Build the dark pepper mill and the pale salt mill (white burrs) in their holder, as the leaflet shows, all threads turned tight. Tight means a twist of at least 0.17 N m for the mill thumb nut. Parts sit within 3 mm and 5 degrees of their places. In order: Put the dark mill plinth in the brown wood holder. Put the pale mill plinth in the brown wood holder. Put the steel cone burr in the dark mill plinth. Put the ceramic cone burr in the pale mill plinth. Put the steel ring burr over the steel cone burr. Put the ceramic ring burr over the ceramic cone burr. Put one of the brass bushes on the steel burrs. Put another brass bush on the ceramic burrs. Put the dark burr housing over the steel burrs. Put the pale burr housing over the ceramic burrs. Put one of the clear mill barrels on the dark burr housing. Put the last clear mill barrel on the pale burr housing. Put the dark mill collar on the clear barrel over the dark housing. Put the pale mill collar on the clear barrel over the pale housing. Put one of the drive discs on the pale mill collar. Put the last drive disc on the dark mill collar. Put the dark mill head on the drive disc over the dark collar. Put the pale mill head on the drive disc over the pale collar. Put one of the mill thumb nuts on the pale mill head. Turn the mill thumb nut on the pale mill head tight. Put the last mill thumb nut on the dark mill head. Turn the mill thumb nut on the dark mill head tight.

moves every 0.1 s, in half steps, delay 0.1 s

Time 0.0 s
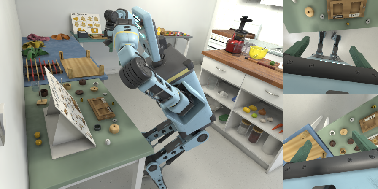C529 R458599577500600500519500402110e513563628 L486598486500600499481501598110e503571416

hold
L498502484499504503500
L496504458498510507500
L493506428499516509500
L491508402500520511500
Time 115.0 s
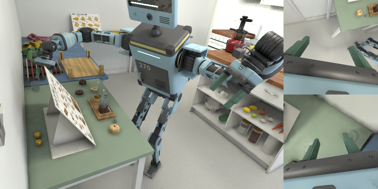C529 R348646530485587452405500530063e405589613 L574576391450586497495500600110e625582444

R440514517500500500500
R469506508
R490502502
hold
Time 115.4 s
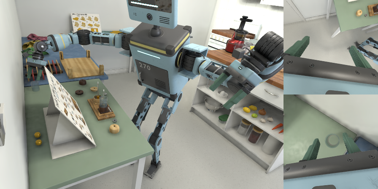C529 R337649533485587452405500530063e404591608 L574576391450586497495500600110e625582444

hold
R502532499
R504564500
R504576500
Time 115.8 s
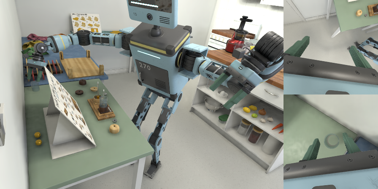C529 R337655533485587452405500530063e404593607 L574576391450586497495500600110e625582444

R502566499
R500542500
R500518500
R500504500
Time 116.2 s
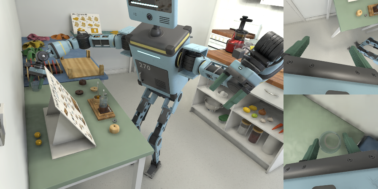C529 R337665533485587452405500530063e405597605 L574576391450586497495500600110e625582444

hold
hold
R500500500500500500460
R500500500500500500460
R500500500500500500460
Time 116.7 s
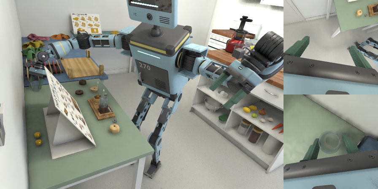C529 R337665533485587452405500530047e405597605 L574576391450586497495500600110e625582444

R500500500500500500490
R500500500500500500490
R500500500500500500490
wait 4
R512482497500498500500
R526462494500496500500
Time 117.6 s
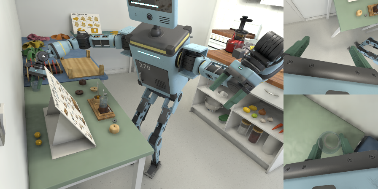C529 R338664533485587452405500530045e405597606 L574577391450586498495500600110e625582444

R551452486500488500500
R574452481500480500500
R594452476500474500500
R607454472499470498500e509476539
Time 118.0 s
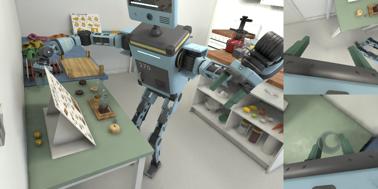C529 R353653529491587451401499517045e406592615 L574576391450586497495500600110e625582444

R615456470499470498500
R617458471499470498500
R617460471500470500500
R617458471499470498500
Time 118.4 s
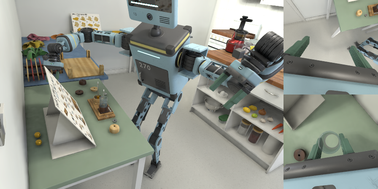C529 R378644523502586450400499495045e408589621 L574576391450586498495500600110e625582444

R617458471501470497500
R617458471501468497500
R617458469500468500500e494486485
R616458471500470500500e493482477
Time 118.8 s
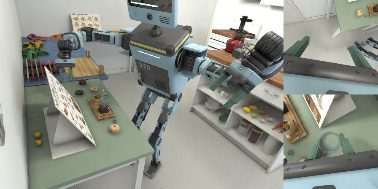C529 R403635517513587452404499473045e407587620 L574576391450586497495500600110e625582444

R616458471499470498500
R616458471499470498500
R616460471500470500500
R611460471500470500500
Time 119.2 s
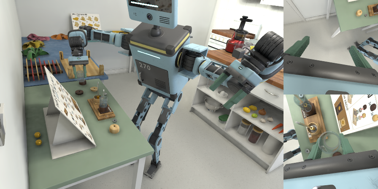C529 R428626511523587456412499452045e405584612 L574576391450586497495500600110e625582444

R604464474501470497500e491480439
R591470479501472497500e494478442
R568490486500476500500e497490454
R544516491500482500500e497502471
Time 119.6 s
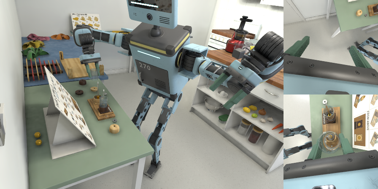C529 R448621507532587462424500435045e404580600 L574577391450586497495500600110e625582444

R522548496e497516488
R508574499e499526496
R503594501e498536501
R503604501e499538496
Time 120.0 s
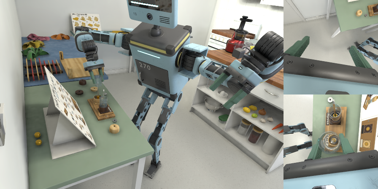C529 R451635506534587464426500432045e403585597 L574577391450586497495500600110e625582444

R500586500498500501500
R500562500
R498530501
R500510500
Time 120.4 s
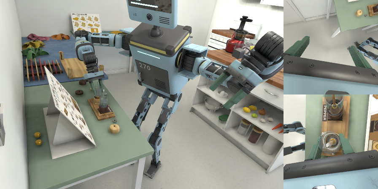C529 R451650506533587463426500432045e403591597 L574576391450586497495500600110e625582444

hold
hold
R497500499489500489500
R497502499481498480500
R496506500484500482500
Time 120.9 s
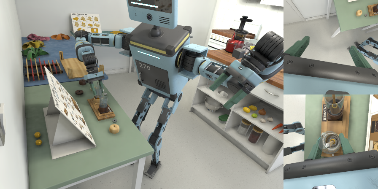C529 R451650506538583459426500432045e404593601 L574577391450586498495500600110e625582444

R497508499
R498506501
R496504506
R498504505503500503500
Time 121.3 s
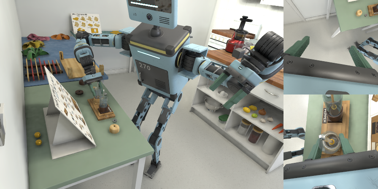C529 R450651506542579455426501432045e404594603 L574577391450586498495500600110e625582444

R500504500507500508500
R503506497511500513500
R502506495515500516500
R500502496511500511500
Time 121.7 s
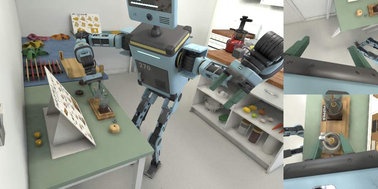C529 R450652506537584460426500432045e404593598 L574576391450586497495500600110e625582444

hold
hold
hold
R501500502
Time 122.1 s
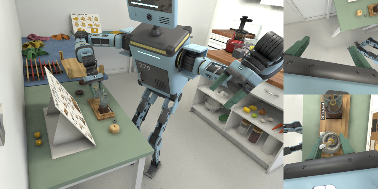C529 R450652506534587463426500432045e403593597 L574576391450586497495500600110e625582444

R501502502
R501504502
R500504500500500500513
R500504500
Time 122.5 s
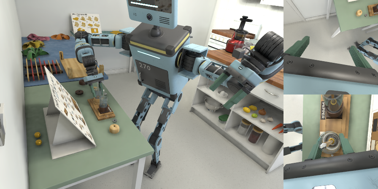C529 R450653506534587463426500432053e403593597 L574576391450586497495500600110e625582444

hold
hold
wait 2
R481490518
R461482537502500499513
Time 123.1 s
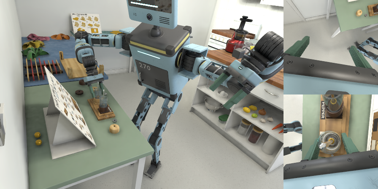C529 R450653506534587463426500432058e404593599 L574576391450586497495500600110e625582444

R443484551e507484566
R430496556500498500500
R420510560
R413522562
